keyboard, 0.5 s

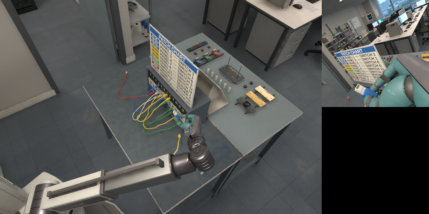R 76 795 531, -67 43 61, 68 0 74, 0, tips 17 37 123, 16 59 122, 7 32 69, -8 28 64, -17 31 56. Base. Camera 1400, 0 80 59, 100 0 0

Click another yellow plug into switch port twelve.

> d7 r1 s8 k1 q4 thumb 0 1 -1 index 0 -2 -1
